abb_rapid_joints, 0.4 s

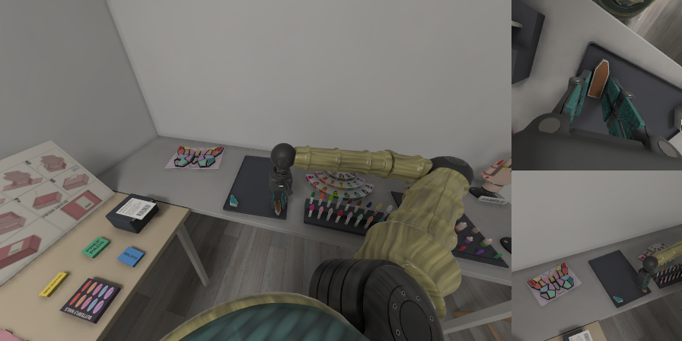R joints 121 94 59 139 -92 -92 86, 435 -427 836, 0 0 -100, 65 76 0, 30. Torso joints 529. Base. Head -39 39. Camera 117 -55 1389, 61 -49 -62, -62 -78 0
MoveAbsJ [120.8,94.4,59.0,139.2,-91.7,-91.7,85.9], vmax, fine, tool0;
g_MoveTo 30.4;
Set_torso [528.6];
Set_base [0.0,0.0,0.0];
Set_head [-38.5,38.6];

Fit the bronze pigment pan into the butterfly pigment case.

MoveAbsJ [120.8,94.4,59.0,139.3,-91.8,-91.7,86.4], vmax, fine, tool0;
g_MoveTo 13.4;
Set_base [-0.1,0.0,0.0];
Set_head [-38.4,38.6];
